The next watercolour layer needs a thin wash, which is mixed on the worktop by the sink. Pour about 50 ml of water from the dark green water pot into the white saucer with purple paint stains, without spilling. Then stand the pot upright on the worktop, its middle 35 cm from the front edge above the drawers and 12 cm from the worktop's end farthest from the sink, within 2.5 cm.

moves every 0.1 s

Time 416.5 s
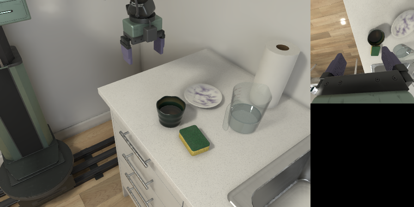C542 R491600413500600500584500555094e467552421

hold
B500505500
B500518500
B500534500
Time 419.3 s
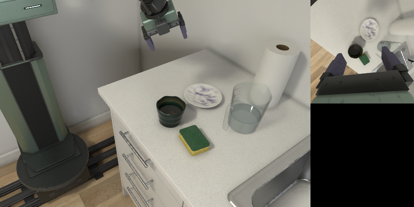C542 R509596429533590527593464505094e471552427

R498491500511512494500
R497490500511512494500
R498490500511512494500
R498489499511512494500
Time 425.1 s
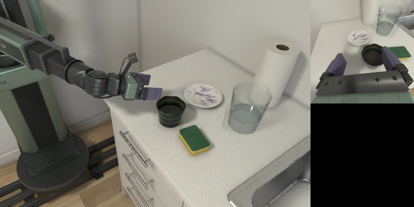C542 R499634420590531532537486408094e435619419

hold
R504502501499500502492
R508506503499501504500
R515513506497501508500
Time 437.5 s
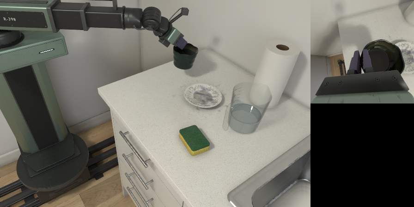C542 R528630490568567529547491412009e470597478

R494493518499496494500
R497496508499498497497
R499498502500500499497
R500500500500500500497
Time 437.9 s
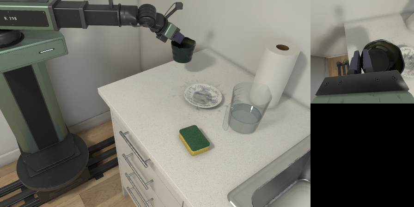C542 R527628495571564530549487414009e467597482

R500501499500500500497
R500500500500500500497
R500500500500500500497
R500500500500500500497
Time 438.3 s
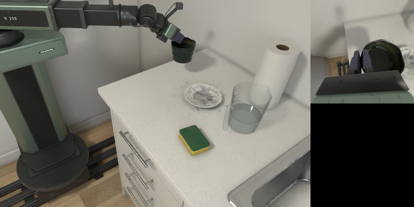C542 R527628495571564530549487414009e467597481

R500500500500500500497
R500500500500500500497
R500500500499500500497
R500502500499500499497
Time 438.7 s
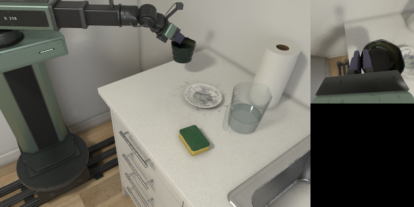C542 R527629495570564530549487414009e467597482

R500507500500500499497e499508499
R499515499500500500497e500515499
R500522499e501519500
R500527500500500500497e502522501
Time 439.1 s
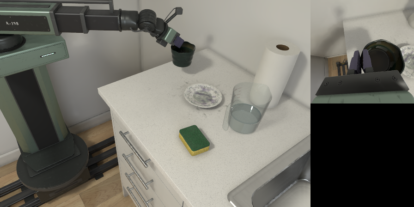C542 R527634495571564530549487414009e467603481

R500527501500500500497e502522501
R500526500500500499497e501521500
R500525500500500498497e500521500
R500523500501500498497e499521500
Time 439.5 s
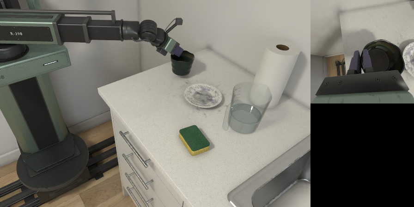C542 R527645495570565530549487414009e468613482

R499518500501500498497e497521499
R499510499500500498497e498513499
R500503500500500499497
hold
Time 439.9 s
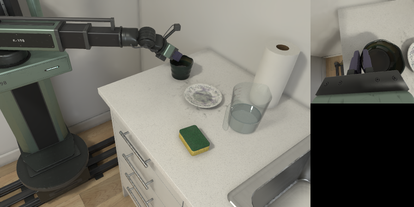C542 R526650495571564530549487414009e467619481

R502501500
hold
R502501500500500501497
R502501500500500501536
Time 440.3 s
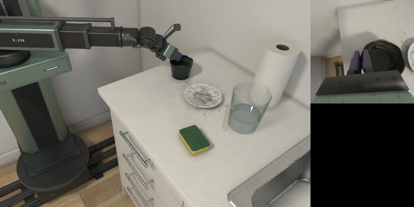C542 R526650495571564530549487414009e467619481

hold
hold
hold
hold
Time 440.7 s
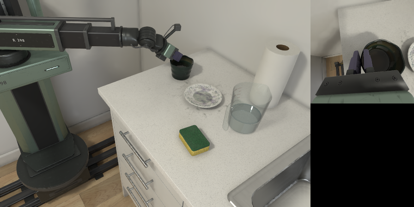C542 R526650495571564530549487414012e467619481

hold
hold
hold
hold
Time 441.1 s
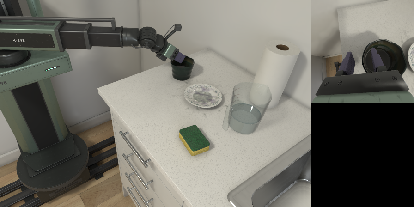C542 R527650495571564530549487414045e467619481

R500498500501500499500
R499496500502499497500
R498492499503499495500
R495488497504499492500
